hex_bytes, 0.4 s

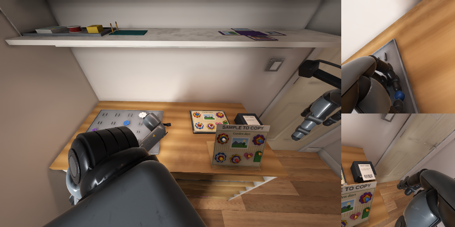R 360 234 197, 0 100 0, 81 0 59, 96, tips 17 -13 122, 29 106 123, 6 107 125, -18 107 121. L -92 621 483, -1 100 -1, 11 -1 -99, 4, tips 17 -31 107, 25 -60 109, 6 -44 75, -13 -40 66. Base. Head 54 44. Camera 624, 0 70 71, 100 0 0

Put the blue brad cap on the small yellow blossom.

80080080080080080000080080080080080080080080080080080080081F7F9727800800800FEA80C7C07E87FF8427E18008027CE8027FD7D4800800800800800
